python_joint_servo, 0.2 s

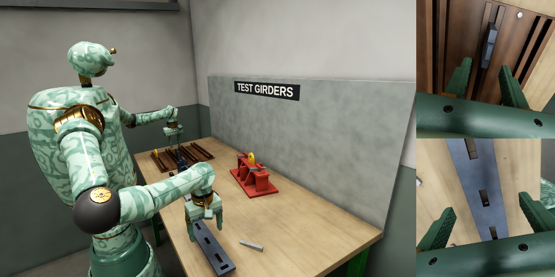R joints 25 68 -40 111 -145 99 85, 364 -385 916, 0 1 -100, -99 -15 0, 90. L joints 28 56 -28 116 107 -128 3, 385 339 972, 0 0 -100, -99 -16 0, 40. Torso joints 410. Base. Camera 238 -953 1440, 26 91 -32, 95 -30 -8
right.servo_j([0.444, 1.192, -0.700, 1.943, -2.534, 1.721, 1.489])
right.gripper.move(0.090)
left.servo_j([0.486, 0.980, -0.497, 2.020, 1.875, -2.235, 0.049])
left.gripper.move(0.040)
torso.move(0.410)
base.move(0.000, 0.000, 0.000)

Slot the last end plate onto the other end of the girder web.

left.servo_j([0.399, 0.916, -0.459, 1.980, 1.739, -2.189, -0.034])
